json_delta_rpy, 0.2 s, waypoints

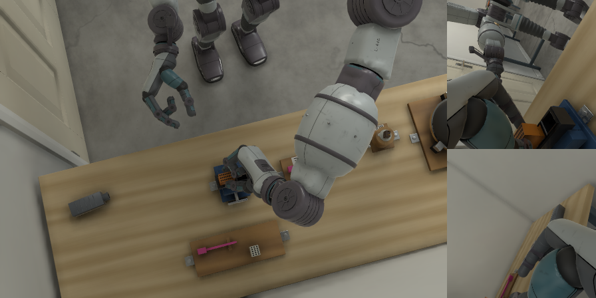R 447 -319 101, 96 27 -5, 27 -96 -4, 14, tips 22 34 153, 23 82 155, 8 54 93. L 632 -266 104, -8 -57 -82, 99 -13 -1, 5, tips 21 -41 153, 24 -77 154, 9 -56 79. Base. Camera 794 -353 1368, -18 8 -98, 38 93 0

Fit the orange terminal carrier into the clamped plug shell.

{"right": {"position": {"x": 0.2, "y": 0.0, "z": 0.4}, "thumb": {"thumb_x": -0.1, "thumb_y": -0.3, "thumb_z": 0.0}, "index": {"index_x": -0.1, "index_y": 0.3, "index_z": 0.0}, "middle": {"middle_x": 0.0, "middle_y": 0.0, "middle_z": -0.1}}, "left": {"position": {"x": 0.2, "y": 0.0, "z": -5.3}, "rotation": {"roll": 0.0, "pitch": -0.1, "yaw": 0.0}, "grip": 0.00, "thumb": {"thumb_x": 1.5, "thumb_y": -9.0, "thumb_z": -2.4}, "index": {"index_x": 1.0, "index_y": 8.9, "index_z": -2.5}, "middle": {"middle_x": 0.0, "middle_y": -0.1, "middle_z": 0.1}}, "base": {"forward": 0.1, "left": 0.1, "turn_left": 0.0}}
